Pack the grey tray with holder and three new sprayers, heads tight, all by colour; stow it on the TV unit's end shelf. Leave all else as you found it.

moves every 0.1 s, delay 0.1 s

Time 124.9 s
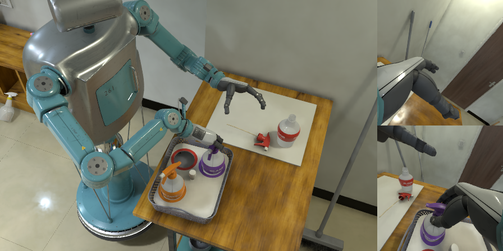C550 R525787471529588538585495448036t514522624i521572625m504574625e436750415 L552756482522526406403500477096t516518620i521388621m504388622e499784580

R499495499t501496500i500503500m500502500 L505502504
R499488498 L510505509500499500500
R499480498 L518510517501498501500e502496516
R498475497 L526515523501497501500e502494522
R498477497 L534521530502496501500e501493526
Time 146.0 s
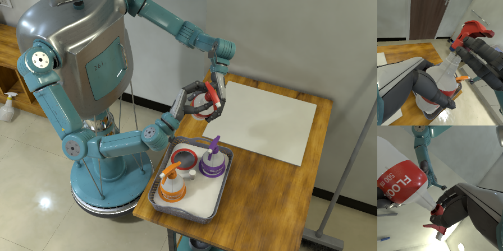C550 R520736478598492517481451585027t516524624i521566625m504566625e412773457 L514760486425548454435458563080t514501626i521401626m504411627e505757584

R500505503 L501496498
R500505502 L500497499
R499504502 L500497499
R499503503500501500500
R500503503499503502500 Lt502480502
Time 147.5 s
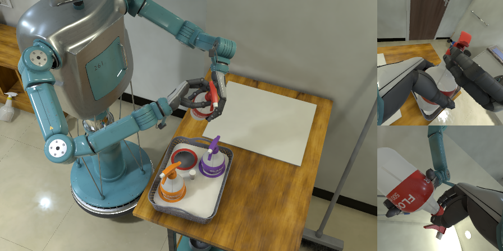C550 R521738480599506486515455588027t514524624i521566626m504566625e404756440 L515758485425547454435458563079t513500626i521402626m504411627e505756583

R498504497499506504500t502507498i500497499m500498499e503454488 Lt506480502i499510502
R498504496t501500500i500501500m500501500e500478495 L500500499501500500500
Rt500499500i500501500m500502500e500493499
Rt499499500i500502500m500502500
Rt500498500i500502500m500502500
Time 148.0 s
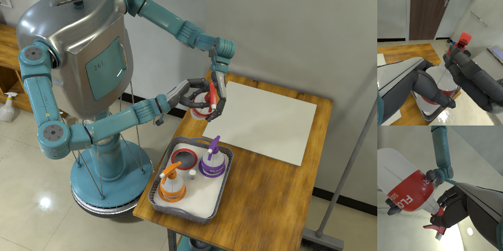C550 R520739479597509478524457587031t514522625i521567626m504568625e405737433 L514758485425547453435458563079t516500626i520401626m504411627e505756583

Rt500497500i500504500m500504500
Rt501495500i500507500m500506500 Lt500480502
Rt501498500
Rt501500500
Rt501501500 Lt498480502
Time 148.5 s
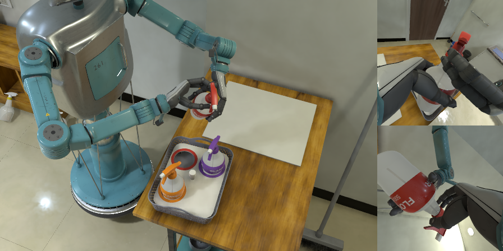C550 R520739480597510478524457587041t514518624i522574626m504574625e405737433 L515757485425547454434458563080t517501626i520401626m504411627e505756583

R496499501500501499500 L501500501500501499500
R491499503500502498500 L501501502500502498500
R483498506500500499500 L502501503501503497500
R477497508499497500500 L503502504501504496500t499480502i501511503
R480493506497492503500 L505502506501505494500
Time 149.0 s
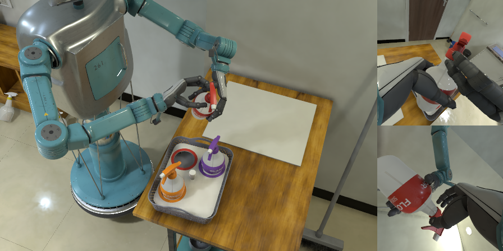C550 R516739481597508477524457587041t515518624i522575626m504575625e402736432 L515758486425550456435459564081t516501626i520400626m504411627e505755583

R487490503495485507500 L505502507502506493500
R492489501493482510500t500499500i500501500m500501500e490523501 L506502508502507492500
R492492498491482512500e498527505 L507504508502508490500
R491492500491481511500m500501500e506515505 L508504510503509489500
R490492503491480510500e511500503 L508503511503510489500
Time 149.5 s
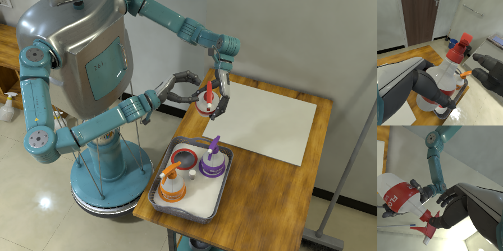C550 R509735483598520500506468595042t515518624i522576626m504576625e396741431 L518760490428561466438466571082t515501626i522397625m504411627e507752583

R492495504491480510500e517491503 L507504511503510489500
R497498502490481510500 L508504510503510489500
R500501501489481511500 L508504510502510489500
R502502500489481512500 L507504510502510489500
R503502499489482512500 L507504510503509490500
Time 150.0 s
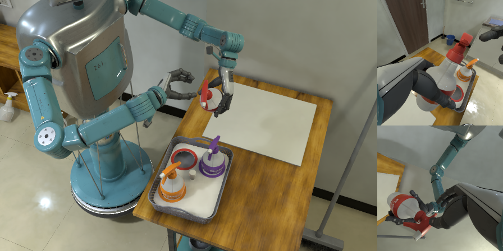C550 R506733485587540528476484596043t515518624i522576626m504576625e406738434 L522763496438576482446474580082t514501626i522397625m504411627e509748584

R504502498488482513500 L507503509503508491500
R505503499488483513500 L506502508502508492500
R508505501490485512500 L505502507501507493500
R508507502492488509500 L504502505501505494500
R506506502494492506500 L502501503501503496500
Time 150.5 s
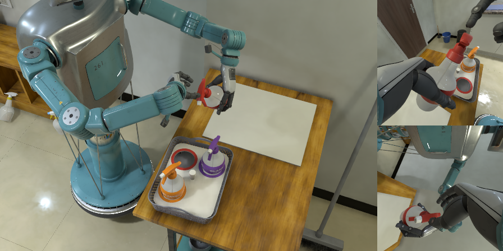C550 R507736485564564543449494586043t515518624i522576626m504576625e425726444 L526765501449586494455479587082t514501626i522397625m504411627e510745585

R503503501496496504500 L501500502
L500500501500501499500
L500500500
L500500500500500500500t501480502i498515503
hold
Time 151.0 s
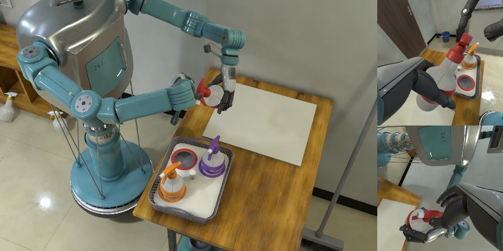C550 R509737486556571543443495582043t515518624i522576626m504576625e432722450 L527765502453588497457480588082t514501626i522397625m504411627e510745585

L500500500
Re502506502
Re504511504
Re506513506
Re506512506
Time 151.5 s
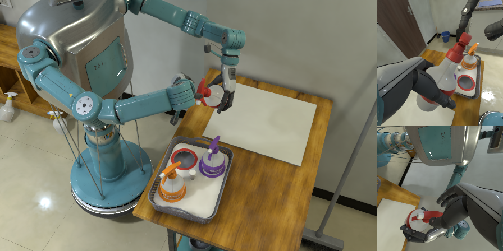C550 R509737486556571543443495582043t515518624i522576626m504576625e433724451 L527765502452588497457480588080t515501626i521400626m504411627e510745585

Re506512507
R502502501
R505504504
R508507506
R510511508
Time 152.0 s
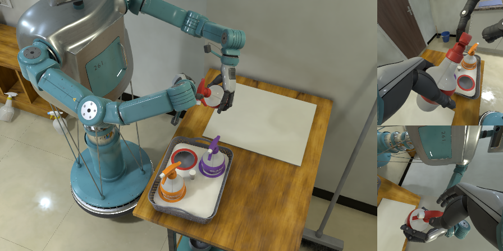C550 R510738487556571543443495582043t515518624i522576626m504576625e435729454 L527765502452588497457480588080t515501626i521400626m504411627e510745585

R510511507
R507509506
R504506503501502501500 L500500500499499500500
R502503501504505503500 L500500500498498499500
R500500501510512507500 L500500500497496497500
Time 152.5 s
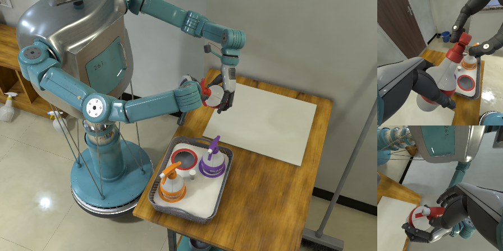C550 R514743490556571543444494582043t515518624i522576626m504576625e438730457 L527765502453588496456480588080t515501626i521400626m504411627e510745586

R500499501515519512500 L499499500495493496500
R499499500520525516500 L500500499493490494500
R499500500524530518500 L500501500491488493500
R499500501526533519500 L500501500489487492500
R500499501526533519500t502500500 L500500500487485491500
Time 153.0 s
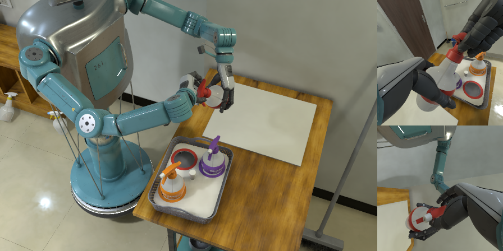C550 R514743490556571543482460590044t514517624i522576626m504577625e429742451 L527765502462591480443494582080t515501626i521400626m504411627e510751593

R500499501525531518500 L500500500486483490500
R500499500524529518500t503501500 L500501500485482489500
R500499500523528517500 L499501500485481489500
R500500500521527516500 L500500500485481489500t499480502
R500499500520525514500 L500500499485481489500
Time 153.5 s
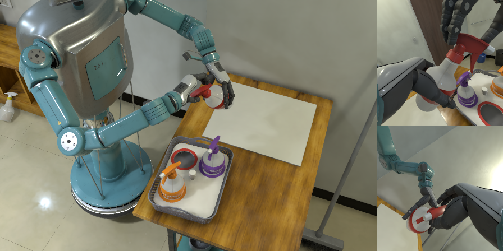C550 R514743491555571543546431556044t514517624i522576626m504577626e414754444 L528766500491586451423525558080t515501626i521400626m503411627e504763603

R500499501519523514500e488498492 L501500499485481489500
R500499501519523514500t502500500m500498499e497513504 L501500500484481488500
R501500500520525515500 L501501500484480488500
R501499499522528516500 L501501500484479488500e464530486
R501498498523529517500t502500500 L501500499484479488500
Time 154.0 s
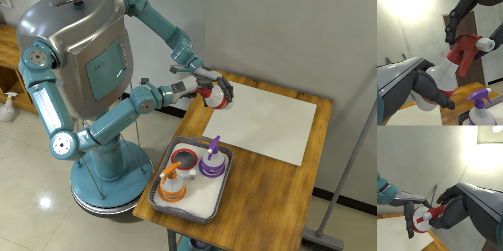C550 R514743491555571544578437505044t515517624i522576626m504577625e410757442 L530765499528568432417553519081t513502626i521400626m504411627e491780602

R501499498523530518500 L501500500485480488500t503480502e466521482
R501500498524531519500 L502501500486481489500e478512484
R501499499524532519500t502501500 L502500500487483489500
R501499499525533520500m499497500 L502499500487484490500e486504482
R501500499526533520500t501501500e531476514 L501500500489486492500
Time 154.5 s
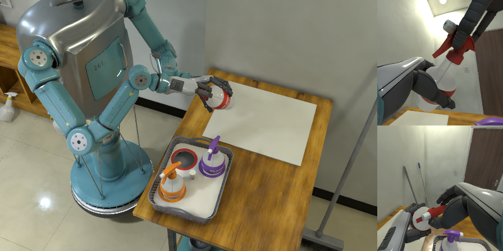C550 R515742491556571544577476441045t516517624i522576626m504577625e421762454 L531764499563539433431568476080t514501626i521400626m504411627e476789593

R500500499523530518500e524465501 L500499500491489493500
R500500498519526516500m500498499e518465498 L500499500492491495500
R500500499514518512500t500502500m500498499 L500500500495493496500
R500500499508510507500 L500500500497496498500
R499500500500501500500
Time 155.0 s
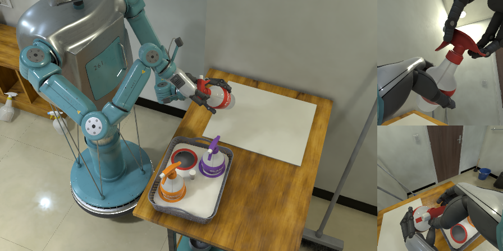C550 R515742490556571543539524411044t516516625i522576626m504576625e433749458 L532763499579521442447570453080t515501626i521400626m504411627e472789585

R498497498493492495500
R491490494487484490500
R486484491482477486500t500501500m500500499
R488487492477470482500t499500500m500502501e464504468 L500499500
R493493496473466480500t499499500m500502501e459506470
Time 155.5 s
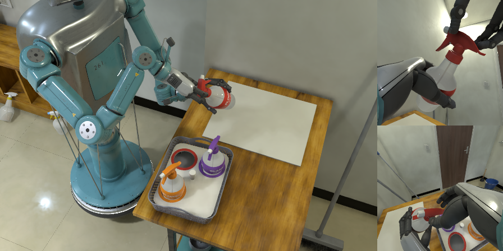C550 R512738488556571543556505418042t516518625i522576626m504574625e427750452 L532763499580520443448570451080t515501626i521400626m504411627e471789585

R496497499472464478500e459506475
R498498500472463478500
R498500500473465479500
R499501500475467480500
R499500500478471482500
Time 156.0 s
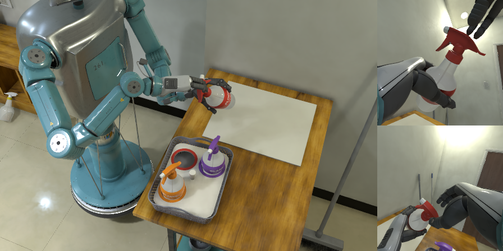C550 R509736487555572543583449479043t515517625i522576626m504576625e408750439 L532763499580520443448570452080t515501626i521400626m504411627e471789585

R500500499482475485500
R501500498483478487500
R501500498483478486500
R500500500482477486500
R499501501481476485500
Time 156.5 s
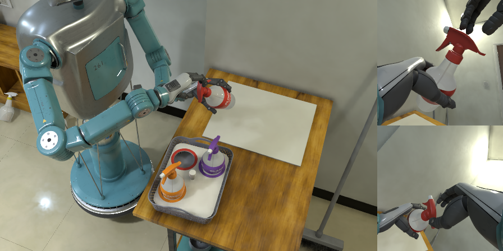C550 R509736487556571543562430536043t515517625i522576626m504576625e405745435 L532763499580520443448570451080t515501626i521400626m504411627e471789585

R499500501479473483500 L500500500
R500501500475468481500
R500500499472464478500
R500501500471463478500e537471517
R500501500471465479500
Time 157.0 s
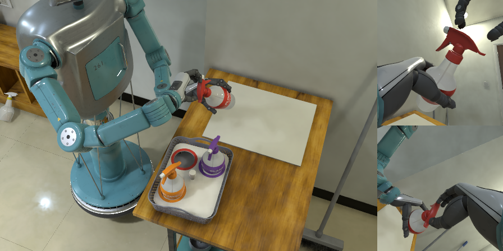C550 R509737487556571544507444582044t515517625i522576626m504576625e420745444 L532763499580520443448570451080t515501626i521400626m504411627e471789585

R500500499474468480500
R500500499479474484500 Lt500480502
R500500499485482489500
R500501499490490494500
hold
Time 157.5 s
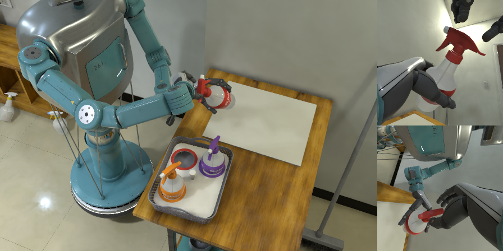C550 R509737487556570544449487585044t515517625i522576626m504576625e433730452 L532763499580520443448570451080t515501626i521400626m504411627e471789584

R500500500499499499500
hold
hold
R502503502499500500500
R505506504
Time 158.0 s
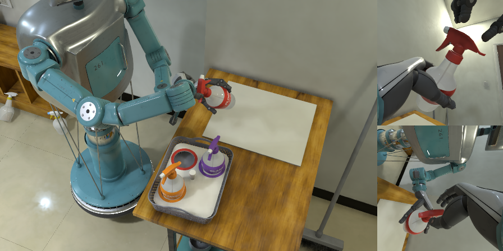C550 R509737486556570543445492583044t515517625i522576626m504576625e434729453 L532763499580520443448570451080t515501626i521400626m504411627e471789585

R508509507
R510511508499500500500
R509511507
R507508505500500500500
R503504503503503502500
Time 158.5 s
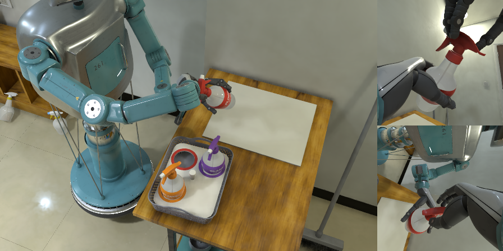C550 R513742489556571542445493583044t515517625i522576626m504576625e437730456 L532763499580520443448570451080t515501626i521400626m504411627e471789585

R501501501505507504500
R500500500510512507500
R499500500514517510500e486518486
R499500500518523514500
R500499501522527516500 L499500500500500499500
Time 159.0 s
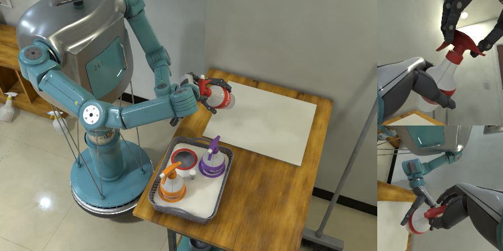C550 R514743490556571543461477589044t515517625i522576626m504576626e434735454 L532763499580520443447570451080t515501626i521400626m503411627e471790585

R500499501524529517500
R500499501524530518500t501500500 L500500500
R500499500524530518500e469519483
R500499500524530518500 Lt499480502
R501500500523530517500
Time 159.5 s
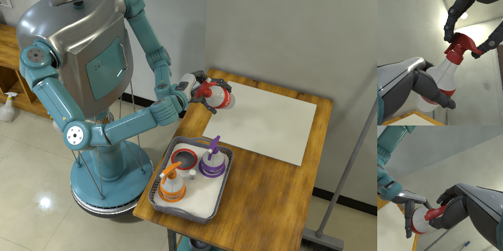C550 R514742491556572542521438576044t514517624i522576626m504577626e419749445 L532763499580520443448570452080t515501626i521400626m503411627e472790584

R501499501522529517500t502501500e475489482
R501499500520525515500e480477482
R500499500518520512500m500499500e487483488
R500500501516518511500m500499499e494503498
R500500501516520512500e501519507
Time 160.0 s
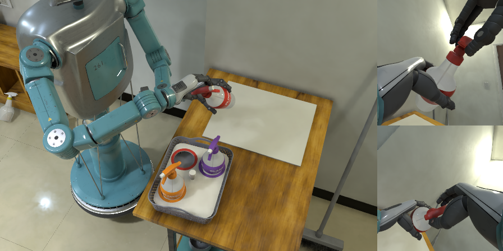C550 R514742491555572543569432525044t515517625i522576626m504577626e408745436 L532763499580520443448570452081t513502626i521400626m503411627e472789585

R501499500518524514500 Lt502480502
R502499499518524513500
R502498498516521511500
R501499498514517510500
R500499499513516509500m499498500 Lt503480502
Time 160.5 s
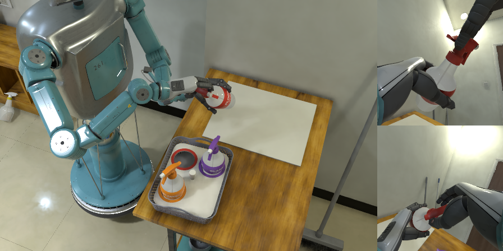C550 R514742491556571543582446481044t515517625i522576626m504577625e411754442 L532763499580520443448570452080t513501626i521400626m504411627e472789585

R500500500512515509500t502502499
R501500500512515510500
R501500499512515510500
R500500499512516509500t506503500m499497500
R500500500512516509500
